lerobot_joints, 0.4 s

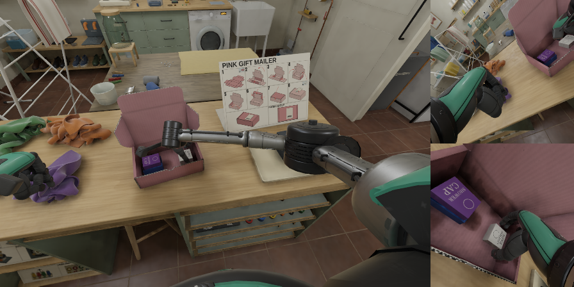R joints 60 20 -81 80 25 -77 60, 544 -63 37, -5 -25 -97, 100 2 -5, 65, tips 15 7 125, 24 87 126, 6 87 126, -10 41 66, -21 40 59. L joints 46 91 -58 135 46 -47 52, 420 271 195, 14 -3 -99, -98 15 -14, 0, tips 21 -44 80, 17 -47 124, 6 -44 75, -10 -40 66, -23 -39 60. Torso joints 365. Base. Head -19 46. Camera 88 -26 572, 64 -23 -73, -32 -95 1
{"right_j1.pos": 60.0, "right_j2.pos": 20.4, "right_j3.pos": -81.4, "right_j4.pos": 80.0, "right_j5.pos": 24.7, "right_j6.pos": -76.6, "right_j7.pos": 60.0, "right_grip.pos": 68, "right_thumb_x.pos": 14.8, "right_thumb_y.pos": 7.0, "right_thumb_z.pos": 124.5, "right_index_x.pos": 24.0, "right_index_y.pos": 87.2, "right_index_z.pos": 125.6, "right_middle_x.pos": 6.5, "right_middle_y.pos": 86.9, "right_middle_z.pos": 125.6, "right_ring_x.pos": -9.9, "right_ring_y.pos": 40.6, "right_ring_z.pos": 65.6, "right_little_x.pos": -21.1, "right_little_y.pos": 39.9, "right_little_z.pos": 58.8, "left_j1.pos": 45.9, "left_j2.pos": 90.5, "left_j3.pos": -57.8, "left_j4.pos": 134.5, "left_j5.pos": 46.3, "left_j6.pos": -46.7, "left_j7.pos": 52.5, "left_grip.pos": 0, "left_thumb_x.pos": 21.1, "left_thumb_y.pos": -44.2, "left_thumb_z.pos": 80.4, "left_index_x.pos": 17.4, "left_index_y.pos": -46.6, "left_index_z.pos": 124.1, "left_middle_x.pos": 5.9, "left_middle_y.pos": -43.6, "left_middle_z.pos": 74.6, "left_ring_x.pos": -9.8, "left_ring_y.pos": -40.3, "left_ring_z.pos": 66.1, "left_little_x.pos": -22.5, "left_little_y.pos": -38.6, "left_little_z.pos": 59.7, "t1.pos": 364.8, "forward.pos": 0.0, "left.pos": 0.0, "turn_left.pos": 0.0, "pan.pos": -18.8, "tilt.pos": 45.7}

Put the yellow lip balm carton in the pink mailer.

{"right_j1.pos": 64.3, "right_j2.pos": 26.5, "right_j3.pos": -77.8, "right_j4.pos": 96.3, "right_j5.pos": 28.5, "right_j6.pos": -92.0, "right_j7.pos": 65.4, "right_grip.pos": 75, "right_thumb_x.pos": 14.9, "right_thumb_y.pos": 3.5, "right_thumb_z.pos": 124.5, "right_index_x.pos": 24.0, "right_index_y.pos": 90.4, "right_index_z.pos": 125.5, "right_middle_x.pos": 6.4, "right_middle_y.pos": 90.2, "right_middle_z.pos": 125.6, "right_ring_x.pos": -9.9, "right_ring_y.pos": 40.9, "right_ring_z.pos": 65.0, "right_little_x.pos": -21.2, "right_little_y.pos": 38.8, "right_little_z.pos": 59.7, "left_j1.pos": 45.8, "left_j2.pos": 90.4, "left_j3.pos": -57.9, "left_j4.pos": 134.5, "left_j5.pos": 45.9, "left_j6.pos": -46.7, "left_j7.pos": 52.7, "left_grip.pos": 0, "left_thumb_x.pos": 21.1, "left_thumb_y.pos": -43.7, "left_thumb_z.pos": 80.5, "left_index_x.pos": 17.1, "left_index_y.pos": -48.0, "left_index_z.pos": 125.1, "left_middle_x.pos": 5.9, "left_middle_y.pos": -43.6, "left_middle_z.pos": 74.5, "left_ring_x.pos": -9.8, "left_ring_y.pos": -40.3, "left_ring_z.pos": 66.6, "left_little_x.pos": -22.5, "left_little_y.pos": -38.6, "left_little_z.pos": 60.4, "t1.pos": 366.2, "forward.pos": -0.1, "left.pos": -0.1, "turn_left.pos": 0.0, "pan.pos": -18.7, "tilt.pos": 45.7}
